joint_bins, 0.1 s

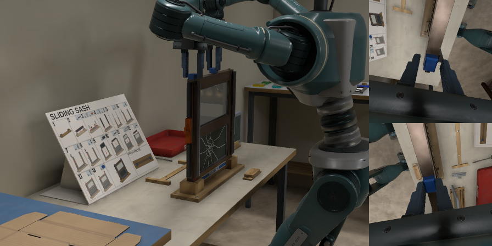R joints 127 18 -106 105 123 -81 -12, 368 -24 387, 0 -2 -100, 100 2 0, 19. L joints 108 41 -86 117 110 -98 -12, 365 134 380, 0 0 -100, -100 -1 0, 36. Torso joints 409. Base. Camera -308 1478 558, 45 -87 -21, -89 -46 0

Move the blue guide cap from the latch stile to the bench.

126 128 127 129 126 129 128 1 128 128 128 128 128 128 128 0 128 128 128 128
